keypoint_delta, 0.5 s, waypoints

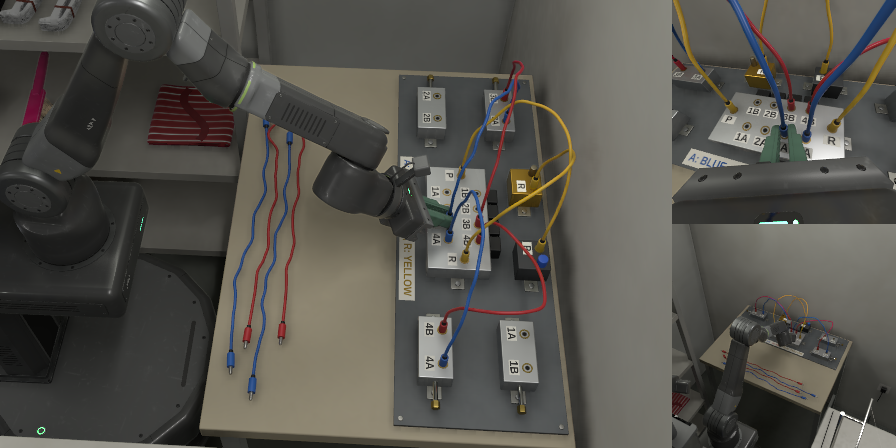R 178 1087 778, 75 64 19, 24 1 -97, 11. Base. Camera 1948, 0 82 57, 100 0 0

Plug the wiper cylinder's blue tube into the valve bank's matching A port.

R500514500500504490495504509 B500500500
